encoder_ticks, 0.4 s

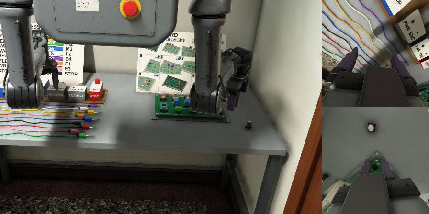R joints -4 4 22 101 33 -100 67, 352 -448 78, 0 0 -100, -85 52 0, 31. L joints -7 0 10 110 7 -103 23, 380 320 102, 0 0 -100, 64 -77 0, 94. Torso joints 519. Base. Camera -847 -104 696, 88 -4 -47, -1 -100 5
1998,2089,2304,3198,2423,912,2808,31,1966,2050,2158,3298,2130,877,2311,94,519,0,0,2048

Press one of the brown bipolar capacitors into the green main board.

2003,2092,2422,3159,2492,929,2854,31,1967,2051,2158,3298,2130,877,2311,94,519,0,0,2048
